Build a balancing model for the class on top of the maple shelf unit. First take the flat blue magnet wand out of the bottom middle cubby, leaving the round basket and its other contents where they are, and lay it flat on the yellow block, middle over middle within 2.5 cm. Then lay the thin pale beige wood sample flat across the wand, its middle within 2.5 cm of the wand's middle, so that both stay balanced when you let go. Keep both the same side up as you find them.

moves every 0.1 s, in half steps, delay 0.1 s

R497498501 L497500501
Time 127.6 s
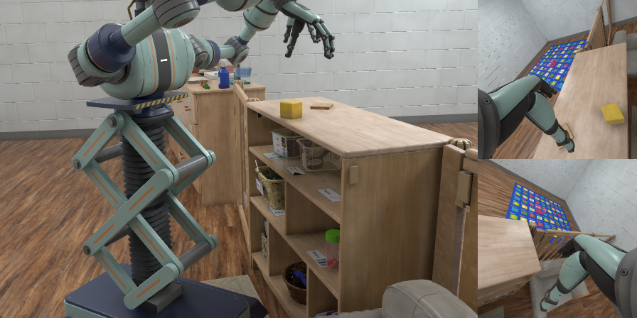C515 R546519580500600500587500451096t515488623i521606624m504606625r487607622e461486538 L556516709500600500413500549096t515512623i521394624m504394625r487393622e492526761

R496498503 Lm500502500
Li498500500m500519499r500511501
Li496500500m500544485r500542494
R497498501 Li495500500m502555462r502563467
Lm502541456r503551448
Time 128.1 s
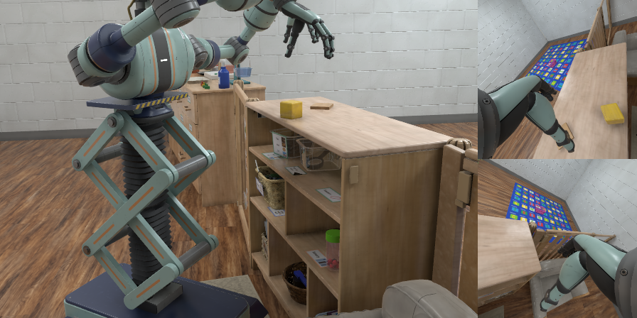C515 R546519580500600500587500451096t515488623i521606624m504606625r487607622e461486538 L556516709500600500413500549092t515512623i519394624m504416623r487409622e492526761

Li498500500m502518469r503524456
Lr501504478
Lm500501493r500501493
Li499500500r500499495
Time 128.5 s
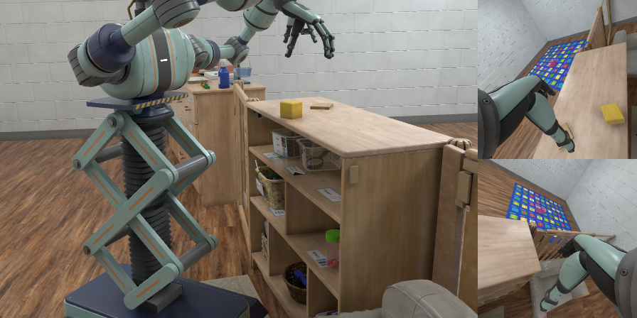C515 R546519580500600500587500451096t515488623i521606624m504606625r487607622e461486538 L556516709500600500413500549072t515512623i516395624m506456579r490460571e492526761

L494500499497502501500t500497501i500503501
L490502493496506503500t500493502i500507502m500500497r500500497
L483506485494510503500t500499500i500501500m500500499r500500499
L477512475489516508500t500499500i500501500r500500501
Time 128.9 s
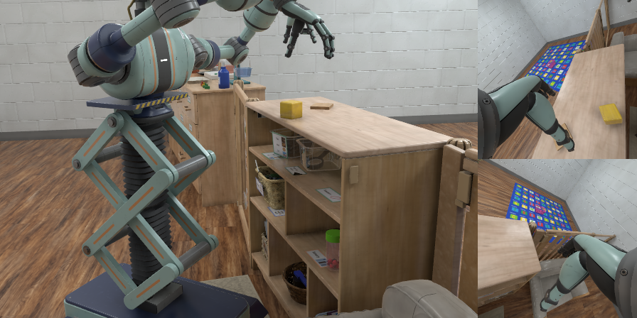C515 R546519580500600500587500451096t515488623i521606624m504606625r487607622e461486538 L555516708499600499414499551068t515510624i515398625m506456574r490460566e492526761

L470520466486522511500i500499500r500500501
L463524458482524513500t500499501i500501501
L459528454479526514500t500498501i500502501
L458530451478526516500i500501500
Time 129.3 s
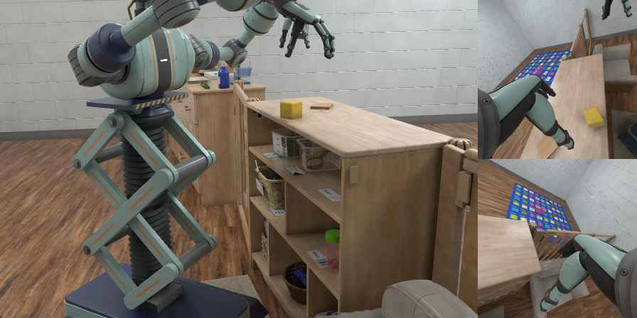C515 R546519580500600500587500451096t515488623i521606624m504606625r487607622e461486538 L549520700490599490423499563066t515509624i515398625m506457574r490460566e490529761

L456534450478524516500t500496500i500503500
L455536447478522516500t500493502i500507502r500500499
L452540446477522518500t500501500i500497499r500500499
L451546443476520519500t500499499i500497498r499500500
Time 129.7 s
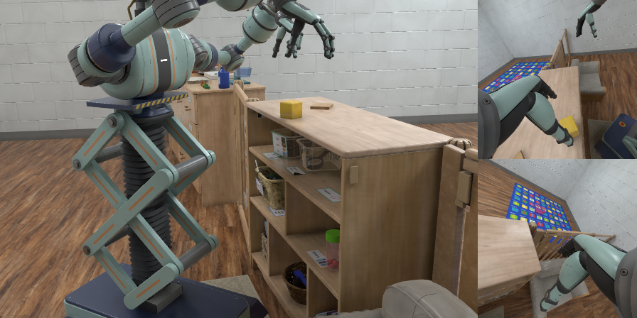C515 R546519580500600500587500451096t515488623i521606624m504606625r487607622e461486538 L539528688476594477436502577058t515504625i515405627m506457574r490460566e487534762

L449550442476516519500r500500501
L447554441475514518500i500503499
L446560443473512518500t500496500i500505500
L445564445475508518500t500494500i500506500
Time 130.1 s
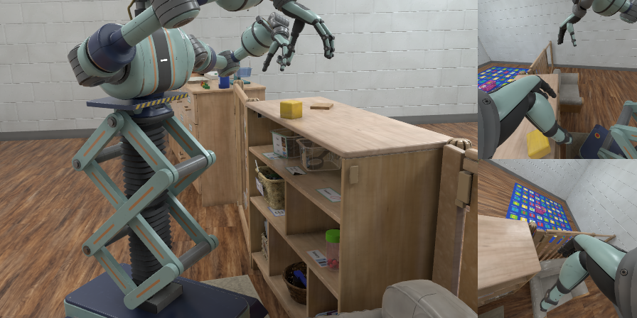C515 R546519580500600500587500451096t515488623i521606624m504606625r487607622e461486538 L527539674459584465446508584058t515503624i515404625m506457574r490460566e482540763

L446568447476502517500i500506497
L449572451477498515500t500496498i500506494
L452578457478494511500t499495494i499505492e475534496
L454584463479490510500t499495493i499504493e468552488
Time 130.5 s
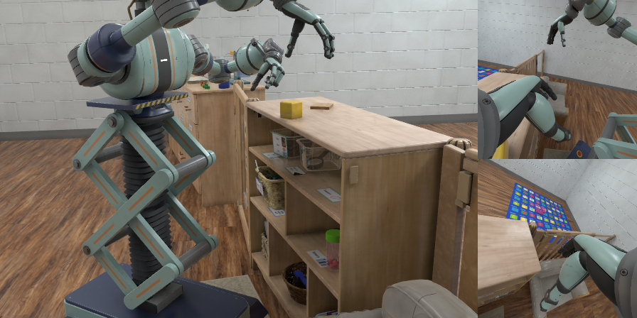C515 R546519580500600500587500451096t515488623i521606624m504606625r487607622e461486538 L515554662447570452447517583047t516497624i515413622m506457574r490460566e474547764

L456588468482484509500t500496494i500504493e457552487
L459590474486480506500t500496493i500504494e449542489
L462594482489478503500t500495491i501504492e444536487
L467598490493474501500t500495492i501504495e439534484
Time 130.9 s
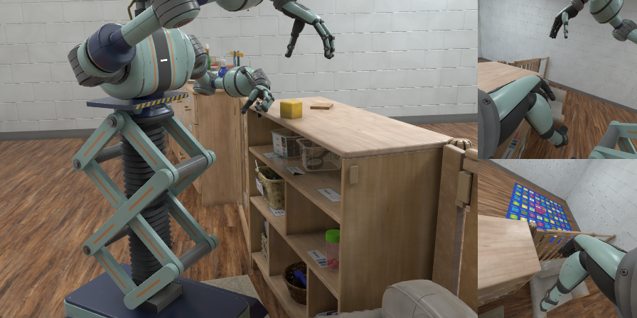C515 R546519580500600500587500451096t515488623i521606624m504606625r487607622e461486538 L505575653450558435435524572037t515489615i515419612m506457574r490460566e454562760

L473598500496470500500t501495494i501504497e436530480
L477600506500468500500t501496497
L484572505503478499500r500500499e472512488
L494530503t501494499i501505499m500500498r500500498e526486516
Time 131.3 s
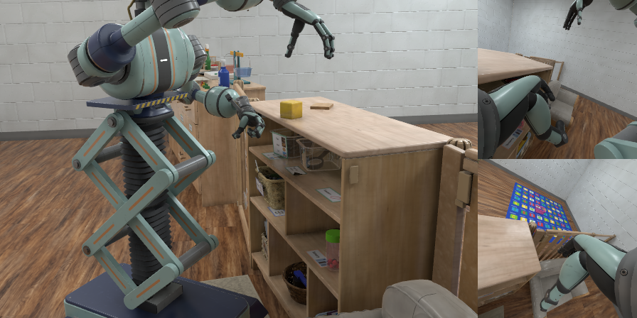C515 R546519580500600500587500451096t515488623i521606624m504606625r487607622e461486538 L501597651466556424420526555028t516483607i516424608m506457574r490460566e437566756

L498506504500498500500t500499500i500501500m500500501r500500499e561466529
Lm500500501e568462530
L498498504r500500501e566466525
Le564470520
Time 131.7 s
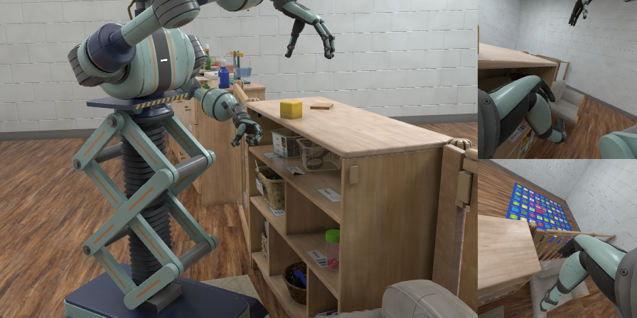C515 R546519580500600500587500451096t515488623i521606624m504606625r487607622e461486538 L501599651467556424419526553026t516481607i516425607m506457574r490460565e444558762

L495506504500498500500t500499500
L493544510504484500500i500501500
L492582516507472499500e473532482
L492594520510468498500e465538475
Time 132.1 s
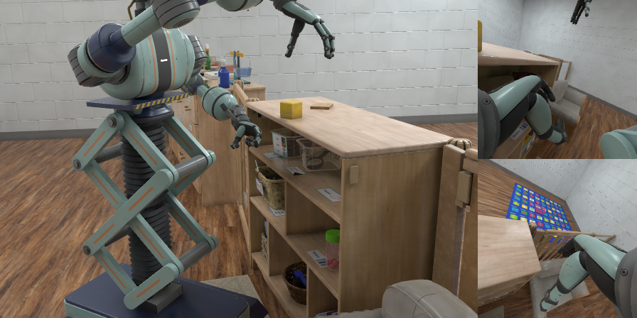C515 R546519580500600500587500451096t515488623i521606624m504606625r487607622e461486538 L501603652471557423417525549026t516481607i516425608m506456574r490460566e444558762

L493594523512466499500e472534476
L498592526514468498500
L499592529516468499500
L501588530518468500500
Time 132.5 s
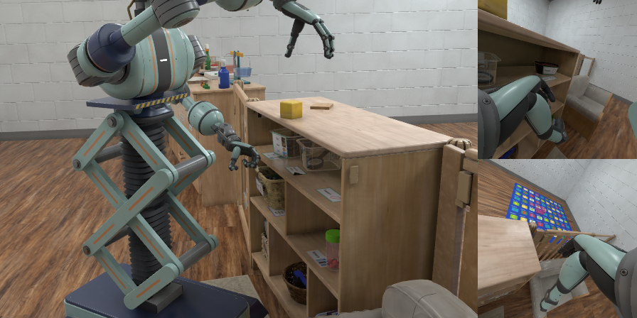C515 R546519580500600500587500451096t515488623i521606624m504606625r487607622e461486538 L501625657492564424407522529025t516481607i516426608m506456574r490460566e430566754

L502586530520470501500
L506584532520472501500e555520506
L509586531520472501500
L508584529521472502500
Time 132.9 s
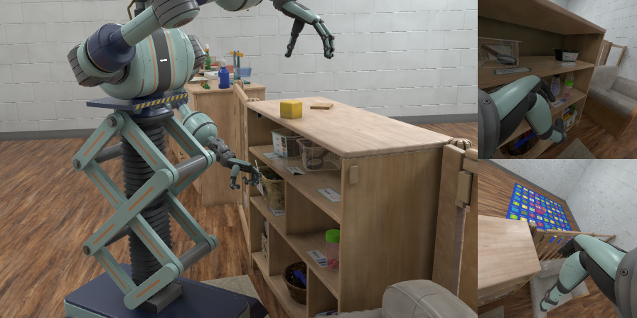C515 R546519580500600500587500451096t515488623i521606624m504606625r487607622e461486538 L503644663508574434402518509025t516481607i516426608m506456574r490460566e429571751

L508580529523472503500
L511582531523472503500
L513582527523474503500
L514578525525474504500e511554449
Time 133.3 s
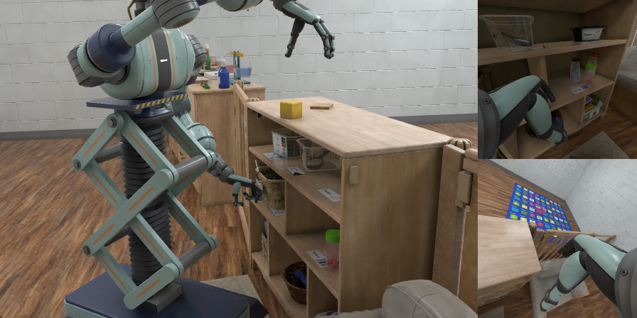C515 R546519580500600500587500451096t515488623i521606624m504606625r487607622e461486538 L506663670519585450402516490025t516481607i516426608m506456574r490460566e433579746

L514574525525476504500
L511568522523478503500
L509558518519482503500
L507540513512488502500
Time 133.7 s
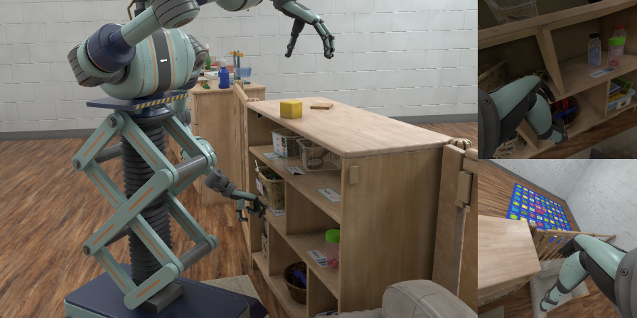C515 R546519580500600500587500451096t515488623i521606624m504606625r487607622e461486538 L509680676524593470404517476025t516481607i516426608m506456574r490460566e433589735

L504522509508492502500
L500508504
L499502502
hold
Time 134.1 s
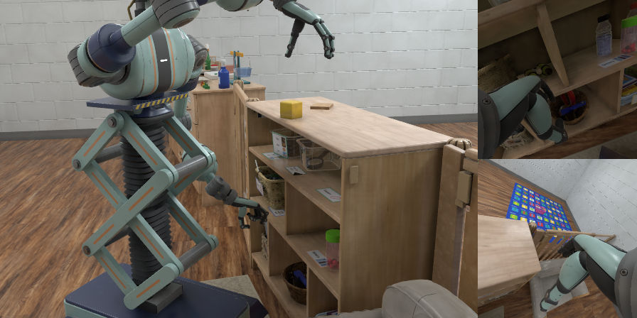C515 R546519580500600500587500451096t515488623i521606624m504606625r487607622e461486538 L510687678524595478406517470025t516481607i516426608m506456574r490460566e434593730

hold
hold
hold
L498498504
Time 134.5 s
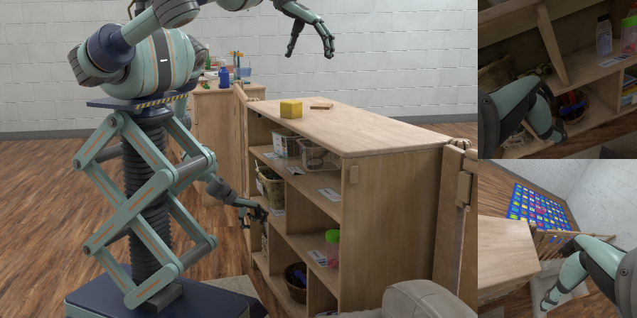C515 R546519580500600500587500451096t515488623i521606624m504606625r487607622e461486538 L511687678524595478406517470025t516481607i516426608m506456574r490460566e434593730

hold
hold
hold
R497502501 L497504501
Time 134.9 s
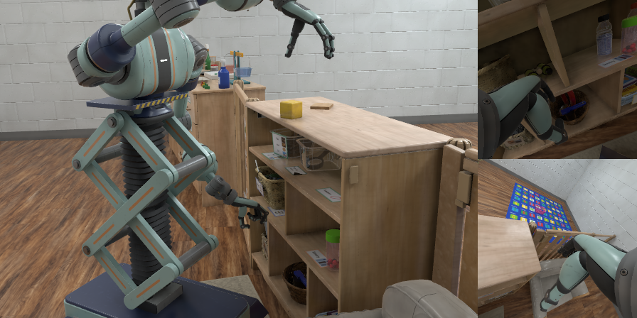C515 R546519580500600500587500451096t515488623i521606624m504606625r487607622e461486538 L511687678524595478406517471025t516481607i516426608m506456574r490460566e434593730

R497512501e508522502 L497512501e508518493
R497524501e509536505 L500524500e508532493
R497534501e509548505 L500534500e509544496
R497542501e510554503 L500542500e510548494
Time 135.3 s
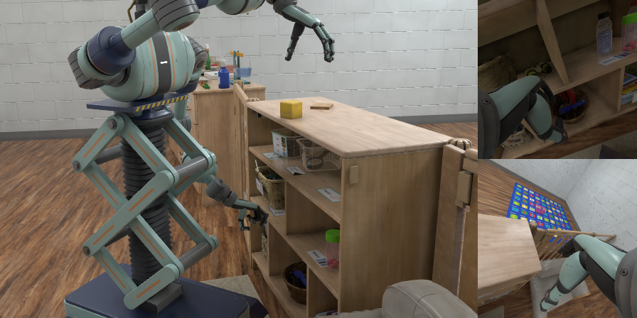C515 R546523579500600500587500451096t515488623i521606624m504606625r487607622e461491538 L510691678524595478406517470025t516481607i516426608m506456574r490460566e434598730

R496548503e508556502 L497548501e512550490
R496546503e508554502 L497548501e510550489
R497540501e510552503 L499542502e508548493
R497536501e509550505 L499538502e509546496
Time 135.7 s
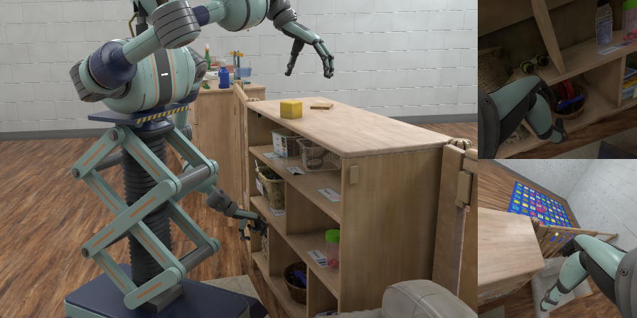C515 R546534580500600500587500451096t515488623i521606624m504606625r487607622e461501538 L510702678524595478406517470025t516481607i516426608m506456574r490460566e434608729

R497538501e509550505 L497540501e509546496
R497540501e507552504 L497540501e509546496
R497536501e509550505 L500536500e508544497
R497536501e509550505 L500538500e509544496
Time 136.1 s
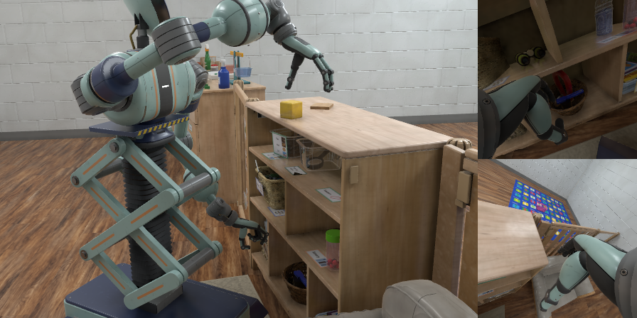C515 R546542580500600500587500451096t515488623i521606624m504606625r487607622e461508538 L510709678524595478406517470025t516481607i516426608m506456574r490460566e434614729

R496536503e509550505 L499538502e507544495
R496536503e507550504 L497536501e506544497
R497540501e507552504 L497540501e507546495
R497540501e507552504 L499540502e509546496
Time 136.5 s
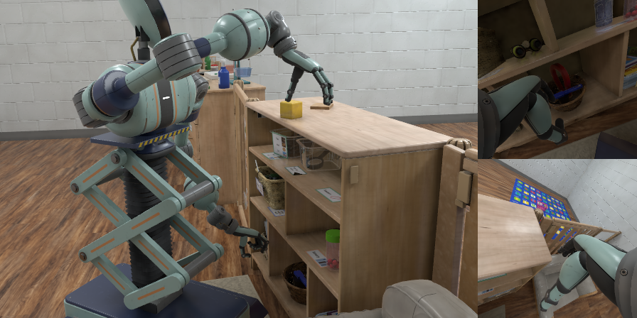C515 R546550580500600500587500451096t515488623i521606624m504606625r487607622e462517538 L510718678524595478406517470025t516481607i516426608m506456574r490460566e434623729

R497538501e507550504 L500538500e509546496
R497534501e507550504 L498536499e508544497
R497526501e508546506 L498528499e506540501
R496516503e508534506 L499518502e505528503
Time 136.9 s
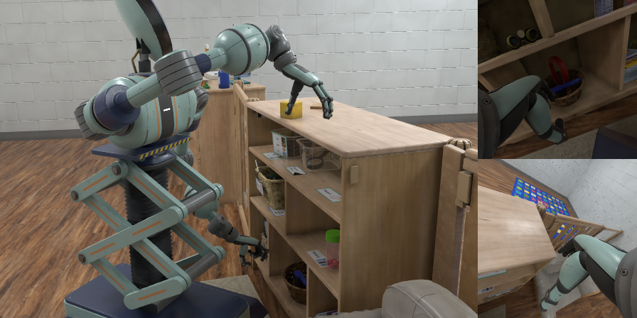C515 R546559579500600500587500451096t515488623i521606624m504606625r487607622e461526538 L510727678524595478406517470025t516481607i516426608m506456574r490460566e434632729

hold
hold
hold
hold
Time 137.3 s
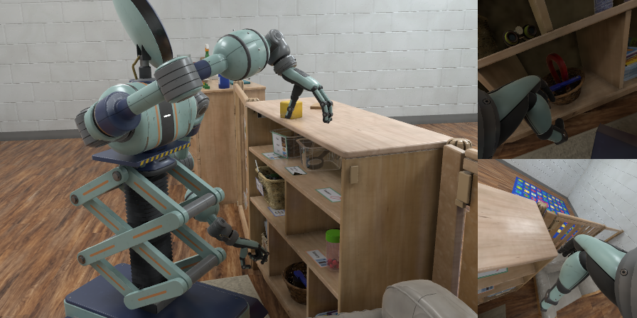C515 R546561580500600500587500451096t515488623i521606624m504606625r487607622e461529538 L510729678524595478406517471025t516481607i516426608m506456574r490460566e434635730

hold
L506502501
R497500501 L516504504501500498500
L530506507499500497500
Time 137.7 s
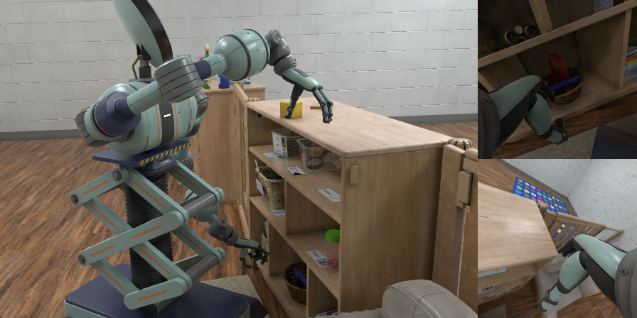C515 R546561580500600500587500451096t515488623i521606624m504606625r487607622e461529538 L512729678524595478406517471025t516481607i516426608m506456574r490460566e435636730

L542508506496502495500
L553510507496502495500
L561512509496502495500
L564512511494502495500
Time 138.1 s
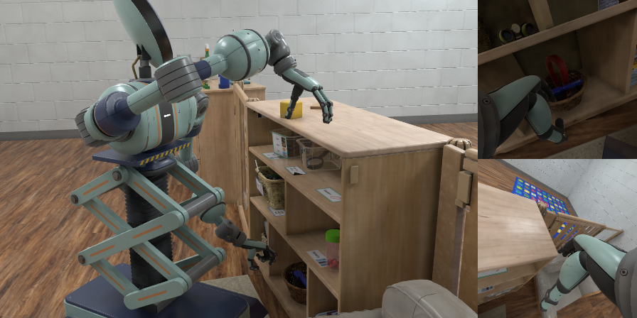C515 R546562580500600500587500451096t515488623i521606624m504606625r487607622e461529538 L520731680526593476406519471025t516481607i516426608m506456574r490460566e440638729

L562512512497502494500
L562512510497502494500
L562512510496502495500
L556512509496502495500
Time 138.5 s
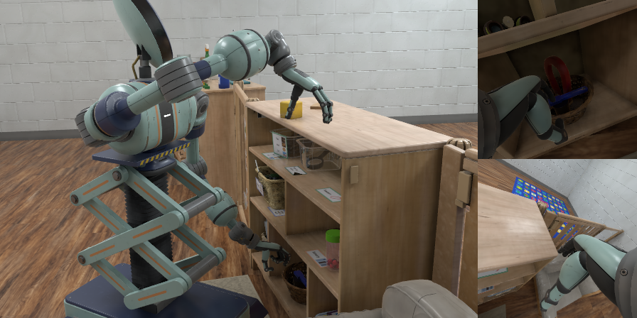C515 R546562580500600500587500451096t515488623i521606624m504606625r487607622e461529538 L535734682530591472407522472025t516481607i516426608m506456574r490460566e449641726

L547510509496502495500
L531506505
L521504504
hold
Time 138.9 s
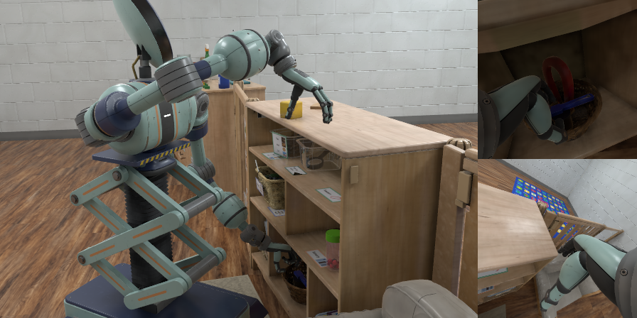C515 R546562580500600500587500451096t515488623i521606624m504606625r487607622e461529538 L546736683532590469407524473025t516481607i516426608m506456574r490460566e457643722

hold
hold
hold
L500500500498500499500
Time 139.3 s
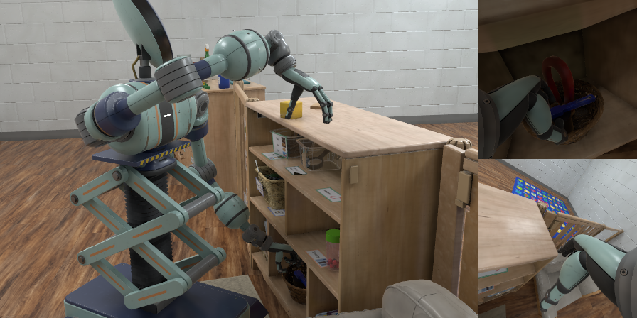C515 R546562580500600500587500451096t515488623i521606624m504606625r487607622e461529538 L547736683532590469407524473025t516481607i516426608m506456574r490460566e457643722

hold
hold
L498498499
hold
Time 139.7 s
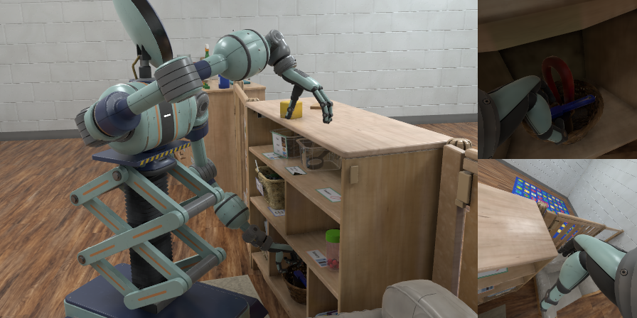C515 R546562580500600500587500451096t515488623i521606624m504606625r487607622e461529538 L547737683532589469407524472025t516481607i516426608m506456574r490460566e457643721

hold
L504502502503500499500
L510504503507498499500t500499499i500501500
L518508505513498500500i500502499m500500499
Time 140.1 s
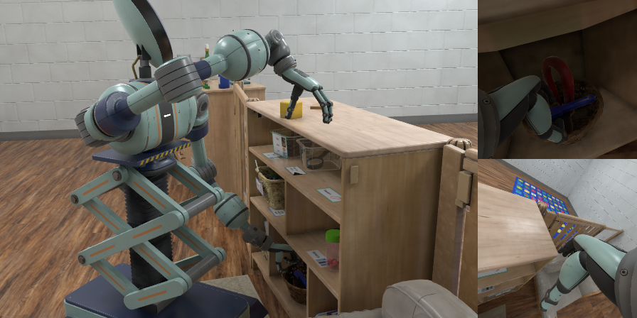C515 R546562580500600500587500451096t515488623i521606624m504606625r487607622e461529538 L547737683533590470407525473025t516481607i516426608m506456574r490460566e458643720

L525512508515496501500t501496499i501504499m500500497r500500498
L528514508512496502500t500498500i500501500m501500500r499500500
L523516507509496505500t500499500i500502500r499500500
L517518506503498506500t500502501i500500501m500500502r500500501
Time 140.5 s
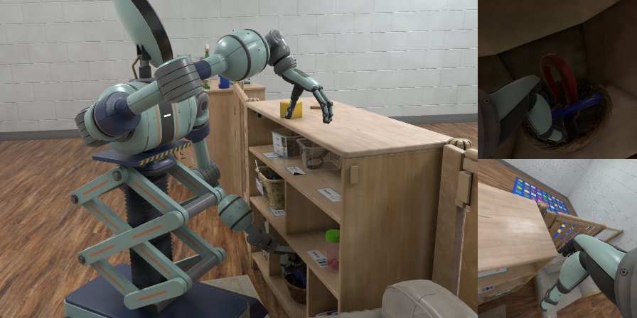C515 R546562580500600500587500451096t515488623i521606624m504606625r487607622e461529538 L552739685532592479407526473020t517478606i517429607m506456573r490460565e462644717

L512518504498500508500t500501500
L505518503494500508500t500497500i500502500m500500499r501500499
L501516503495500506500t500498500i499500500m499500500r500500501
L500512500497500505500i500499500m500500501
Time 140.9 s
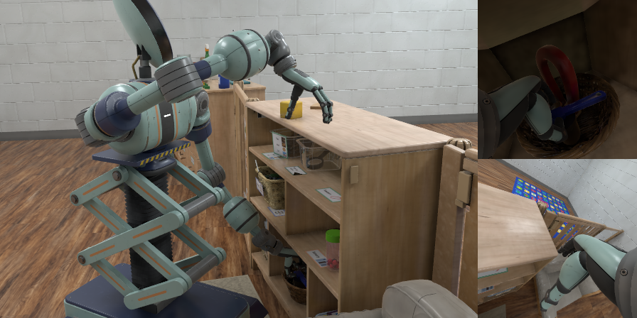C515 R546562580500600500587500451096t515488623i521606624m504606625r487607622e461529538 L555744686527594479406521472021t516478606i517429608m506456574r490460566e467645714

L498510499i500499500m500500501r500500501
L497506501499500502500
L497504501
hold
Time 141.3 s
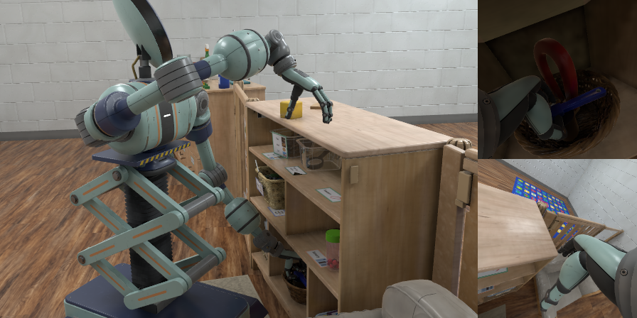C515 R546561579500600500587500451096t515488623i521606624m504606625r487607622e461529538 L555746686525594477406518472019t517476605i517429608m506457575r490460566e468645712

hold
Lt500502502
L500500500t500500502i500502500
Lt500496501i500505500
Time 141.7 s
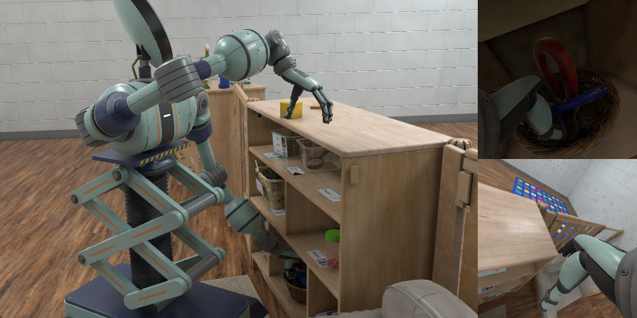C515 R546562579500600500587500451096t515488623i521606624m504606625r487607622e461529538 L555746686524594477406517472019t517476605i517429607m506457575r490460566e468645712

Lt500496501
Li501505500
Li500501500
Lt499501501m500500499
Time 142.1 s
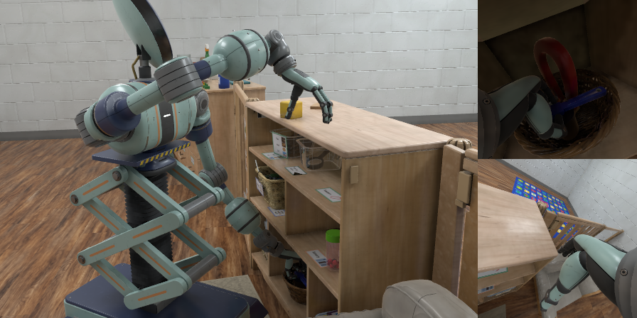C515 R546562579500600500587500451096t515488623i521606624m504606625r487607622e461529538 L555746686524594477406517472015t518474606i517433608m506457575r490460566e468645712

Lt499499500i500503498m500500497r500500497
hold
Lt500498500i501504499m500500497r500500497
Lm500500497r500500497
Lm500500497r500500497
Lm500500497r500500497
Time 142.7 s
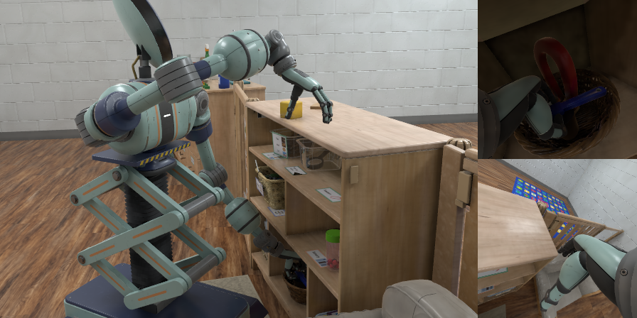C515 R546562580500600500587500451096t515488623i521606624m504606625r487607622e461529538 L555746686524594477406517472014t518474605i518433608m506456570r490460562e468645712

hold
L500500500501500498500t499497500i500506498m500500498r500499499
L499502502504500488500t500492498i502511496
L497504501507500479500t501486495i503516492m500499498r500499499
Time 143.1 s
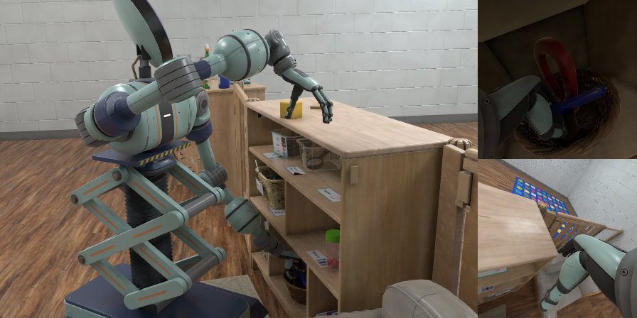C515 R546562580500600500587500451096t515488623i521606624m504606625r487607622e461529538 L555746686525594478406519472014t518473605i517433608m506456567r490459560e468645712

L496504498507500479500t500484495i503518491m500499498r500499498
R501500503 L496504498503500486500t500483494i503518491m500500497
L498504499m500500497r500499498
L498502499r500499498
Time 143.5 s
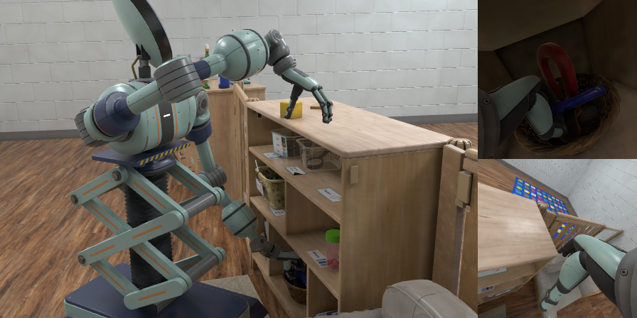C515 R546561579500600500587500451096t515488623i521606624m504606625r487607622e461529538 L555746686536591480409530473013t519473605i518434607m506456564r490458558e468646710

L498498499m500499499
L496492498502500496500
L497486496
L499482497
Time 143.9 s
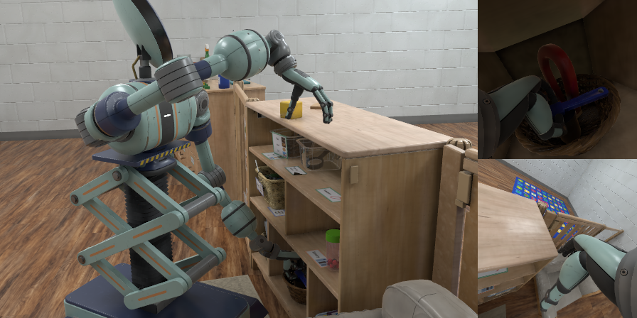C515 R546562580500600500587500451096t515488623i521606624m504606625r487607622e462529538 L555745686537591481409531472013t518473607i520435608m506455563r490457556e467646710

L498486499
Lt501485493i500514493
Lt501490495i499510496m500500499r500499499
Lt501492496i499508497
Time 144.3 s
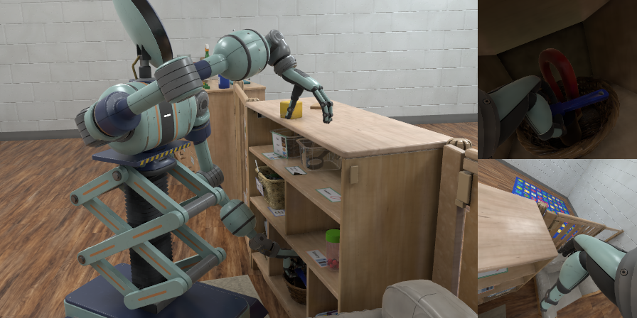C515 R546562580500600500587500451096t515488623i521606624m504606625r487607622e462529538 L555743685537591481409532473013t517473607i519435608m506455563r490457556e465646711

hold
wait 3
L499496502
hold
hold
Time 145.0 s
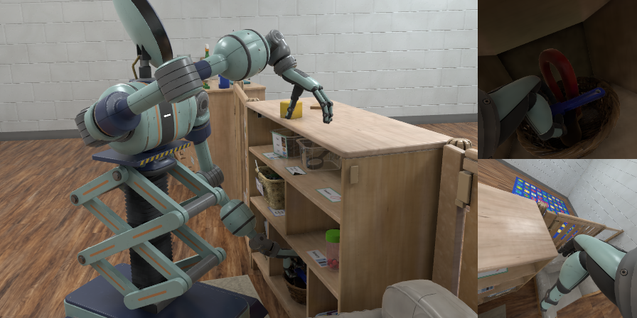C515 R546562580500600500587500451096t515488623i521606624m504606625r487607622e461529538 L555743686537591481409532473013t518473607i517434608m506455562r490456555e465646711

L497494501
L496490500501500498500
L490484497
L484478496499502497500
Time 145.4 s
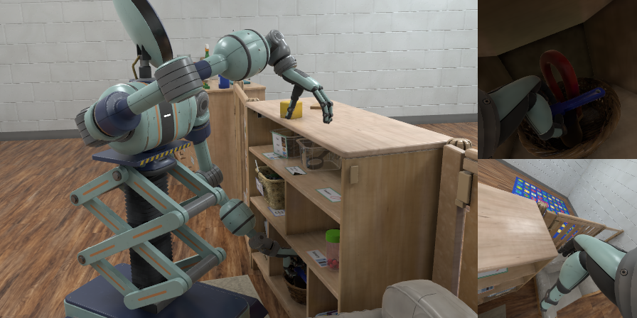C515 R546562580500600500587500451096t515488623i521606624m504606625r487607622e462529538 L555742686538591482409532473013t518473607i517434608m506455562r490456555e463646712

L477474497
L469472495496500498500
L456476489495500502500
L447478486496502503500
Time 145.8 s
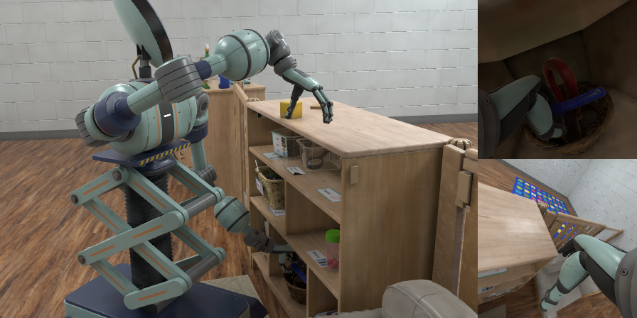C515 R546562580500600500587500451096t515488623i521606624m504606625r487607622e461529538 L548736684539590480410533473013t518473607i517434608m506455562r490456555e453645717

L438480481496502503500e460492517
L433484481497500505500
L427484480497500505500
L424482477496500507500t500490495i502510496m500500501
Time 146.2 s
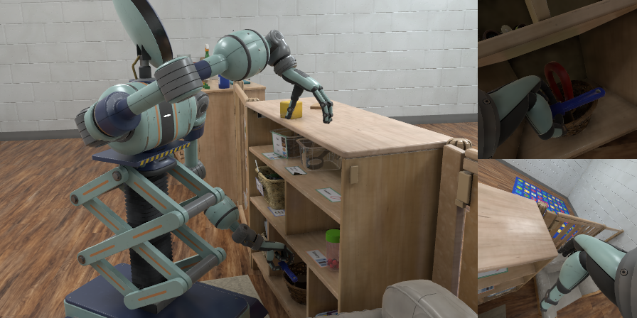C515 R546562580500600500587500451096t515488623i521606624m504606625r487607622e462529538 L535732680535591478408529473013t518473607i517434608m506455562r490456555e442642722

L422482477497500510500t500491495i501509497
L422482477497500510500t500492495i501508497
L428484478495500509500
L439486482496500507500t500492496
